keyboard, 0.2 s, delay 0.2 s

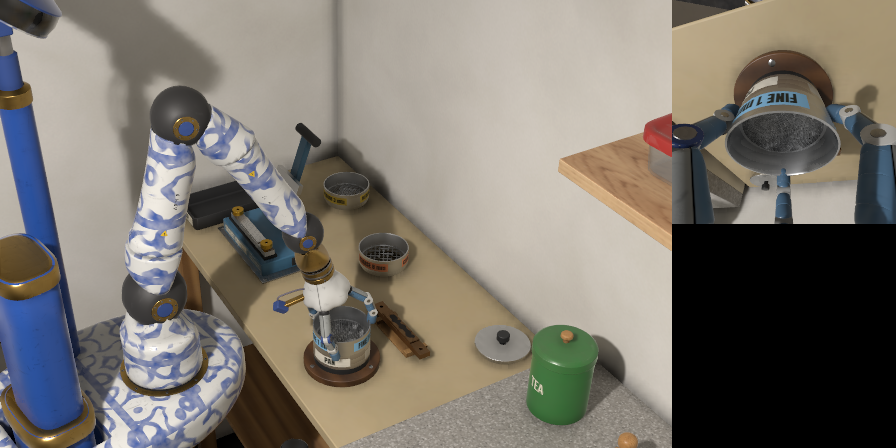R 2 1256 1486, 27 96 8, 21 -14 97, 104, tips 0 -62 147, 52 29 146, -52 29 147. Base. Camera 1333, 0 56 83, 100 1 0

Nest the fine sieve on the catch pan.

> r1 z5 thumb 0 -2 0 index 1 1 0 middle -2 2 0
